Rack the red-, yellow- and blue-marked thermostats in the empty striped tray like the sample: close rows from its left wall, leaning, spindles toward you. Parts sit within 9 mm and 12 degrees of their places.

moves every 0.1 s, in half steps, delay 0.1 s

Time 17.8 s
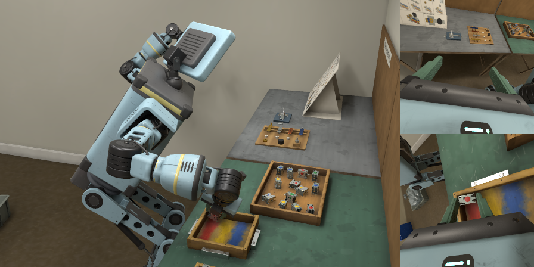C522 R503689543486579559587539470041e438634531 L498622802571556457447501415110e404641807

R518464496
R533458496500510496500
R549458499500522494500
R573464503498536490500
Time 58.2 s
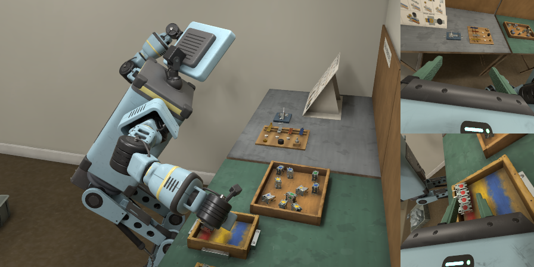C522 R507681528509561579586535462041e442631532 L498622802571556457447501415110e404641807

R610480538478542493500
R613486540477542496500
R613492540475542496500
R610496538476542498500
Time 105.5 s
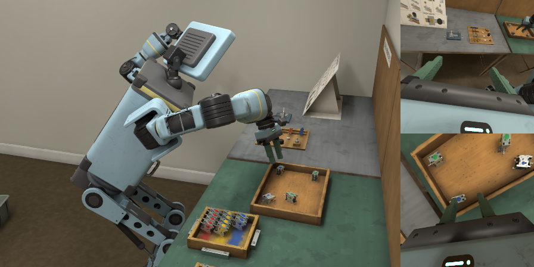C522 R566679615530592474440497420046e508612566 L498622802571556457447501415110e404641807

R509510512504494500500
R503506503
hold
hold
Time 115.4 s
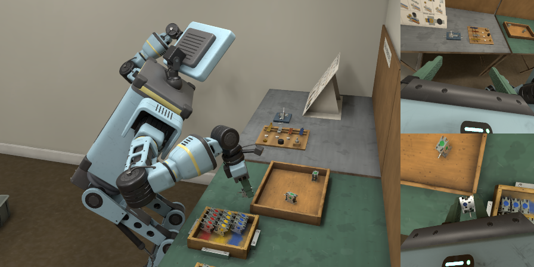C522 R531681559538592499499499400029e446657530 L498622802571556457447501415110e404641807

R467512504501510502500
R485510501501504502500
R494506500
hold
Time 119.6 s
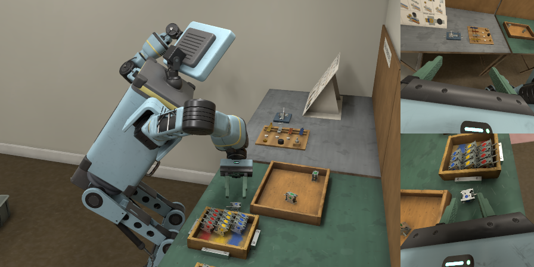C522 R522689564492563422400500510046e492610552 L498622802571556457447501415110e404641807

R500522494
R500520494
R500516496
R501510497500500500483
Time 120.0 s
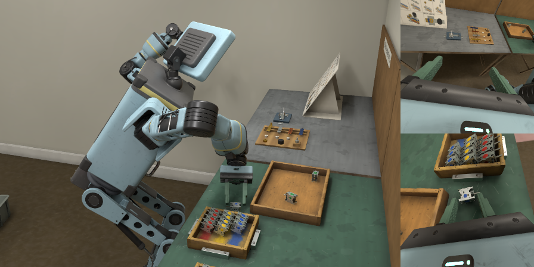C522 R522694562492563422400500510046e494612552 L498622802571556457447501415110e404641807

hold
hold
hold
R500498500
R500478500
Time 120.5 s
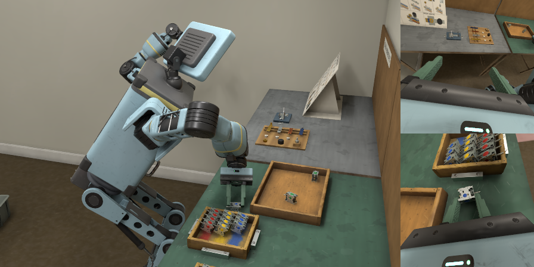C522 R522695562492563422400500510035e494613552 L498622802571556457447501415110e404641807

R497456499502500499490
R492450495516506503500e444478476
R484452485531512508500e421474470
R481460473545520513500e403484461
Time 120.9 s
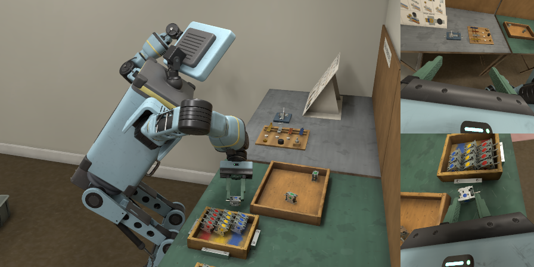C522 R521687561491567426401499511035e487609550 L498622802571556457447501415110e404641807

R480466463560524512500e391520448
R483472455567526509500e398540448
R488478449567526507500e420538463
R496482444565524504500e444534476
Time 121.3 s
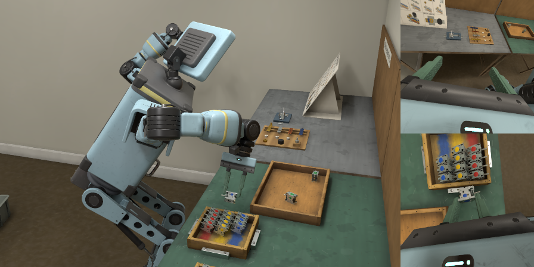C522 R517679554474589464405482525035e464612539 L498622802571556457447501415110e404641807

R503484439564524500500e463534482
R509488433563524496500e485526488
R514490427560524495500e505530490
R517492430553522493500
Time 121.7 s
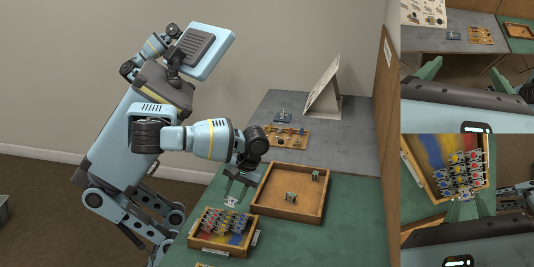C522 R517676540472594517410468530035e456620535 L498622802571556457447501415110e404641807

R518496434548520491500e538520499
R517500441539516490500e549506505
R516500450531514491500e555504510
R514502457527512492500e562512511
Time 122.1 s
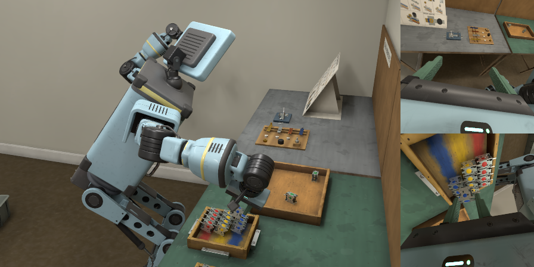C522 R521675526483582554412462530035e463624534 L498622802571556457447501415110e404641807

R511506466521508494500e557522511
R507508478513506495500e539518507
R502508489508504497500
R500504494
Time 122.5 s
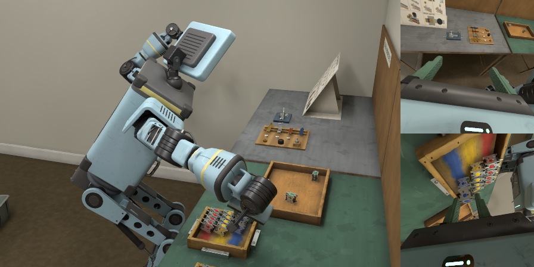C522 R523676518491573568413462530035e475628536 L498622802571556457447501415110e404641807

R499502498
R500502500
hold
hold
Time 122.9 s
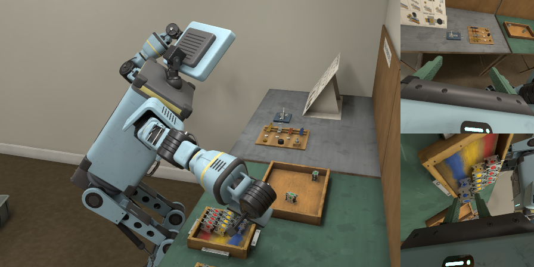C522 R523677517492572569413461530035e476629537 L498622802571556457447501415110e404641807

hold
R497510503502502499500
R492522507504502499500
R486532509
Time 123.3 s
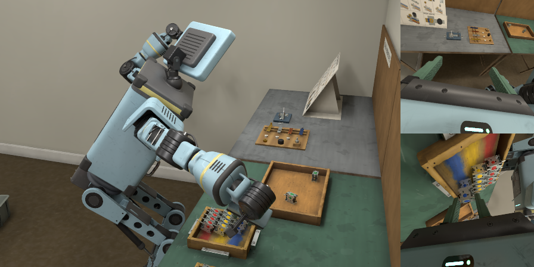C522 R523679518493571570413461530035e475629536 L498622802571556457447501415110e404641807

R486534509
R488532509
R492526507
R495518504
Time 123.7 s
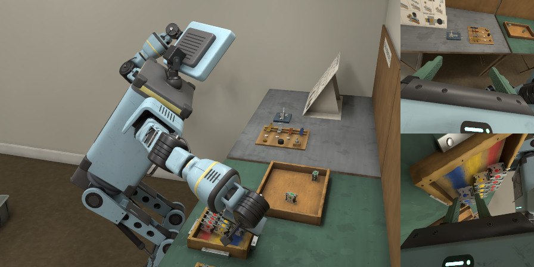C522 R520686520493571570413462530035e470631534 L498622802571556457447501415110e404641807

R497510503
hold
hold
hold
R500500500500500500510
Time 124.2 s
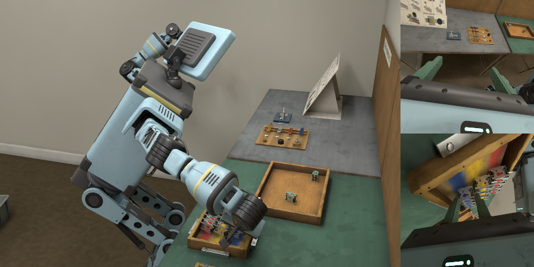C522 R519688521493571570413462530035e468632534 L498622802571556457447501415110e404641807

R500500500500500500506
hold
hold
R504490499501500502500
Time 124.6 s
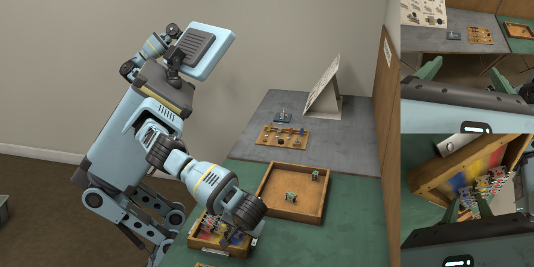C522 R519688521493571570413462530041e468632534 L498622802571556457447501415110e404641807

R509472497501498502500
R509454501
R498444511
R486440520
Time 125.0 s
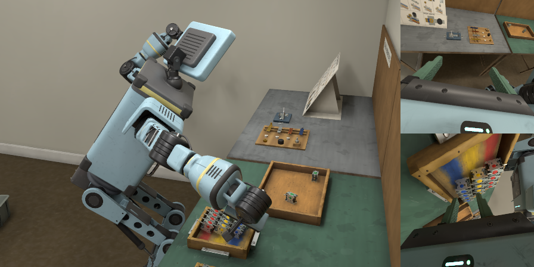C522 R521680521492571570413461529041e471629535 L498622802571556457447501415110e404641807

R479442529e450468497
R477452530500500500529e453466500
R484466521
R491480512
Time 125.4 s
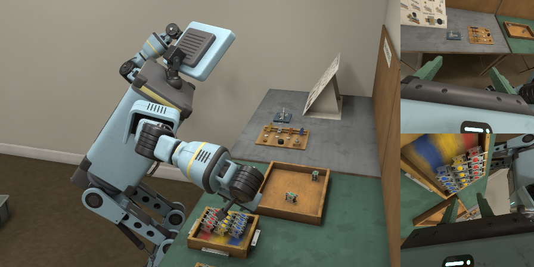C522 R516669526492571570413461530051e461623534 L498622802571556457447501415110e404641807

R495490504
R498496501
hold
hold
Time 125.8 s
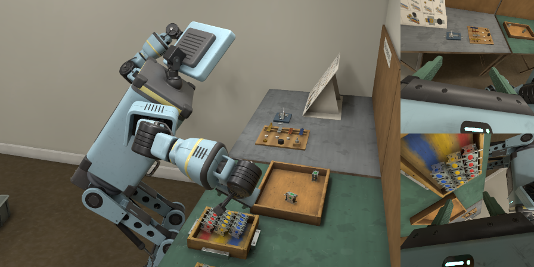C522 R516667527492571570413461530070e458621534 L498622802571556457447501415110e404641807

hold
hold
hold
hold
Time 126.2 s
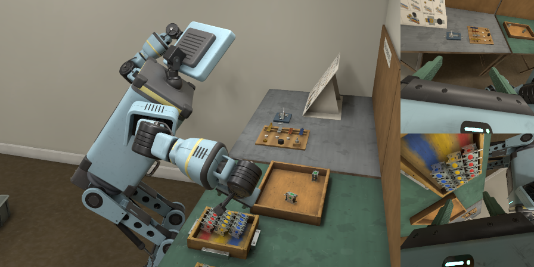C522 R516667527492571570413461530070e458621535 L498622802571556457447501415110e404641807

hold
hold
hold
hold
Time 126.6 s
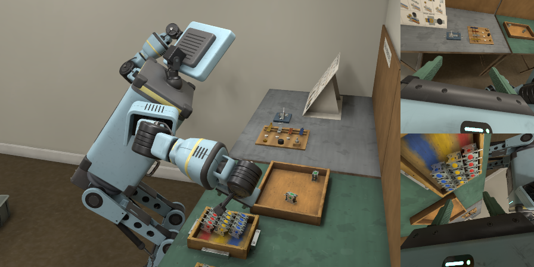C522 R516667527492571570413461530070e458621535 L498622802571556457447501415110e404641807

done
